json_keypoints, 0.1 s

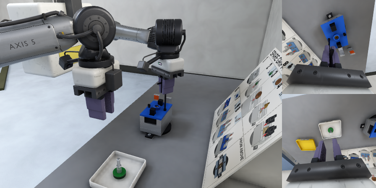R 462 -367 185, 0 0 -100, -1 100 0, 22. L 534 -116 150, 0 0 -100, -82 57 0, 5. Base. Camera 701 -684 390, -38 83 -40, 91 41 -2
{"right": {"points": [462.7, -366.2, 304.5, 462.6, -388.0, 184.6, 462.1, -345.6, 184.4]}, "left": {"points": [533.6, -116.2, 270.0, 523.4, -109.0, 150.0, 543.7, -122.9, 149.9]}, "base": [0.0, 0.0, 0.000]}

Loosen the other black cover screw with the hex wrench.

{"right": {"points": [462.6, -366.2, 304.6, 462.6, -388.0, 184.7, 462.2, -345.6, 184.5]}, "left": {"points": [534.3, -116.7, 270.0, 529.9, -107.6, 150.0, 538.7, -125.5, 149.9]}}
